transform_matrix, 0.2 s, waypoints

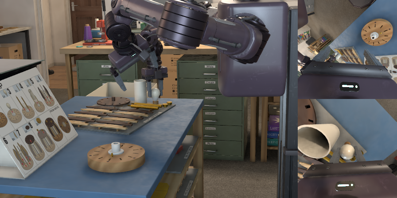R 409 -676 60, 0 0 -100, -86 -51 0, 43. L 375 71 294, -16 -62 -77, 76 41 -49, 110. Base. Camera 171 1512 574, 12 -96 -24, -99 -11 -4
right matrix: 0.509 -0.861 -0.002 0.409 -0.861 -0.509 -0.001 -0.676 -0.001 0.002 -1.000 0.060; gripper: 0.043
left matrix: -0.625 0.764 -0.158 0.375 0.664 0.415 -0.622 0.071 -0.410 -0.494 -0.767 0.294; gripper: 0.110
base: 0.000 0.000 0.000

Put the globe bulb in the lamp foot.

right matrix: 0.513 -0.858 0.000 0.408 -0.858 -0.513 0.002 -0.675 -0.002 -0.001 -1.000 0.061; gripper: 0.038
left matrix: -0.627 0.762 -0.165 0.375 0.666 0.414 -0.621 0.072 -0.405 -0.499 -0.767 0.294
base: 0.000 0.001 0.000
